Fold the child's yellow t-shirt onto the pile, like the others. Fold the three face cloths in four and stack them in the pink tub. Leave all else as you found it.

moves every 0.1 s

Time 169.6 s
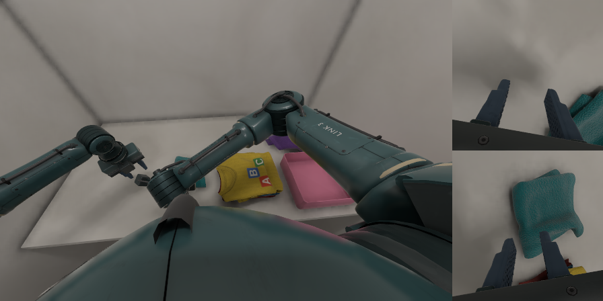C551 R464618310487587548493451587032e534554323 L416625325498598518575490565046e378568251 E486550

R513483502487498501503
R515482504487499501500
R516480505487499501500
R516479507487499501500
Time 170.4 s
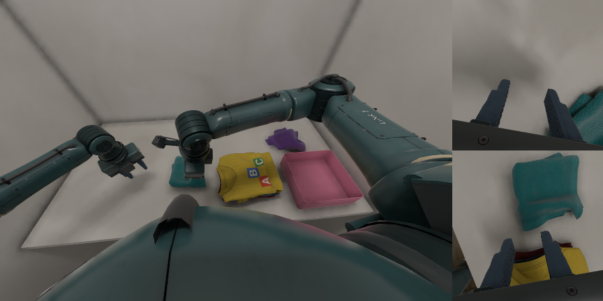C551 R475605314484597519491479597035e555548326 L415625325498598518575490565046e378568251 E486550

R500500500500500500500
R500501500 L501500500500499500500
R500505501 L507501499499494497500
R499509502499500499500 L513501497499489494500
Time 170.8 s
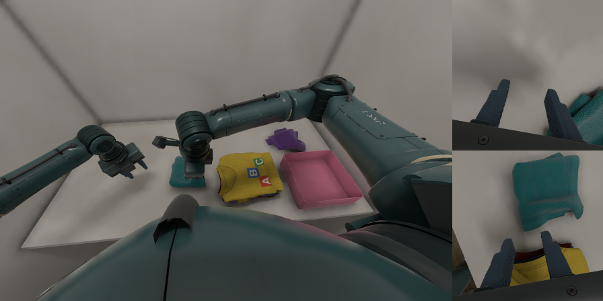C551 R475605314484597519491480598035e555548326 L417625325499599517573489567046e378569251 E486550

R499511503 L516501496498487493500
R499511503500500499503 L516500496498487493497
R500512503500500499500 L517501496498486493500
R500511503 L517501496499486493500
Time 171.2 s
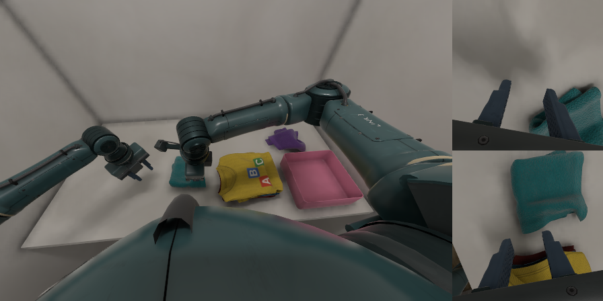C551 R474610315486597518491481598038e554550326 L424625323506599515556484581043e380571252 E486550

R499511503500500499500 L517501497499487493500
R499511503 L517501497499487493500
R499511503499500499500 L517501497498486493500
R500511503 L516500497498486493497
